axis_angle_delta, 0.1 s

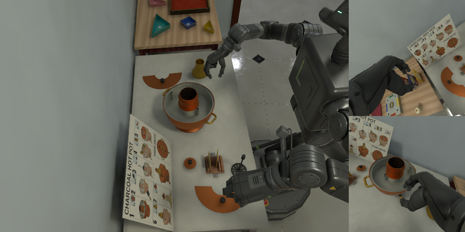R 379 -241 963, -1 33 -94, 100 -2 -2, 31, tips 15 24 124, 24 70 125, 6 70 125, -10 40 66, -21 39 60. L 397 422 1202, 0 0 -100, -100 0 0, 36, tips 15 -21 124, 24 -72 126, 6 -73 125, -10 -40 65, -21 -39 59. Base. Camera 547 658 1932, 3 -57 -82, -100 3 -6

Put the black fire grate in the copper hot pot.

right position: -1.2 5.8 0.2; rotation: -0.30 -0.03 0.95 9.4; gripper: 3.2; thumb: 0.0 0.0 0.0; index: 0.0 0.0 0.0; middle: 0.0 0.1 0.0; little: 0.0 0.0 0.0
left position: 0.0 0.0 0.0; gripper: 3.6; thumb: 0.0 0.0 0.0; index: 0.0 0.0 0.0; middle: 0.0 0.0 0.0; ring: 0.0 0.0 -0.1; little: 0.0 0.0 0.0
